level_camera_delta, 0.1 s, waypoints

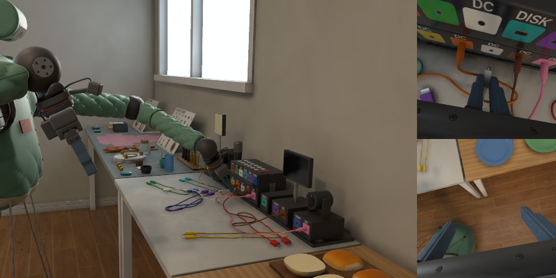R -249 197 837, 39 91 15, 36 0 -93, 110. L 101 494 1668, 50 84 20, 36 0 -93, 11. Base. Camera 549, 0 17 99, 100 -2 0

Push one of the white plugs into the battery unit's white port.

R500500501499500501500 L518500509500500500489 B500500500
